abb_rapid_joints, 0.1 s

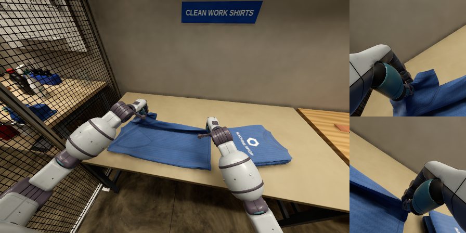R joints 35 18 -24 109 -5 -62 31, 757 -121 73, 38 1 -92, 92 1 38, 0, tips 21 47 154, 30 64 155, 7 61 154. L joints 39 46 -21 112 19 -57 37, 764 328 150, 38 0 -93, -93 -1 -38, 0, tips 22 -45 153, 29 -65 155, 8 -62 155. Torso joints 504. Base. Head 10 42. Camera 182 15 681, 73 13 -67, 17 -98 0
T_ROB_R: MoveAbsJ [34.8,17.8,-23.9,109.5,-4.8,-62.5,31.1], vmax, fine, tool0;
T_ROB_R: g_MoveTo 0.0;
T_ROB_R: Set_thumb [20.9,47.5,154.0];
T_ROB_R: Set_index [29.8,63.6,155.2];
T_ROB_R: Set_middle [7.0,61.2,153.6];
T_ROB_L: MoveAbsJ [38.5,45.7,-20.8,111.8,19.1,-57.3,36.6], vmax, fine, tool0;
T_ROB_L: g_MoveTo 0.0;
T_ROB_L: Set_thumb [22.2,-45.4,153.3];
T_ROB_L: Set_index [29.0,-64.8,155.1];
T_ROB_L: Set_middle [7.6,-62.1,154.9];
Set_torso [504.5];
Set_base [0.0,0.0,0.0];
Set_head [10.1,42.0];

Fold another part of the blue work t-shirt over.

T_ROB_R: MoveAbsJ [32.6,18.2,-24.0,111.1,-8.7,-59.0,33.5], vmax, fine, tool0;
T_ROB_R: Set_thumb [25.7,83.2,138.3];
T_ROB_R: Set_index [28.8,40.2,144.4];
T_ROB_R: Set_middle [7.1,51.9,148.4];
T_ROB_L: MoveAbsJ [33.6,46.3,-18.4,114.9,14.8,-53.9,39.0], vmax, fine, tool0;
T_ROB_L: Set_thumb [25.6,-78.6,138.9];
T_ROB_L: Set_index [28.7,-42.2,144.7];
T_ROB_L: Set_middle [6.8,-50.6,148.4];
Set_base [0.0,-0.1,0.0];
